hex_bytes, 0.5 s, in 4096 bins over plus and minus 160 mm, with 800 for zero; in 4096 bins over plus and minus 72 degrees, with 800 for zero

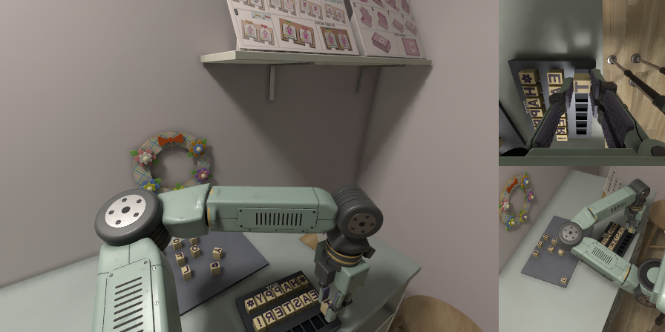R 175 462 293, 0 100 0, 41 0 -91, 23. Base. Camera 532, 0 41 91, 100 0 0

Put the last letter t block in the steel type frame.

8077FE918800800800FFF800800800
